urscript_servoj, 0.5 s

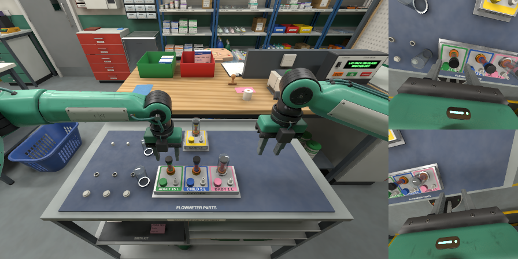R joints 88 55 -73 124 98 -103 71, 457 -232 203, -2 1 -100, -1 -100 -1, 42. L joints 99 34 -97 117 -85 84 -98, 486 94 137, 1 0 -100, -1 -100 0, 58. Torso joints 571. Base. Head 0 41. Camera 140 -1 569, 75 0 -66, 0 -100 0
servoj([1.5282, 0.9526, -1.2706, 2.1726, 1.7176, -1.8021, 1.2435]) # right
rq_move(158) # right
servoj([1.7223, 0.5954, -1.6976, 2.0408, -1.4919, 1.4737, -1.7136]) # left
rq_move(122) # left
set_torso([0.571])
set_base([0.000, 0.000, 0.0000])
set_head([0.0014, 0.7170])

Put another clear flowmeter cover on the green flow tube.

servoj([1.5278, 0.9535, -1.2706, 2.1729, 1.7173, -1.8017, 1.2429]) # right
servoj([1.7653, 0.8147, -1.7021, 2.1723, -1.4713, 1.4974, -1.8021]) # left
set_base([0.000, 0.000, -0.0002])
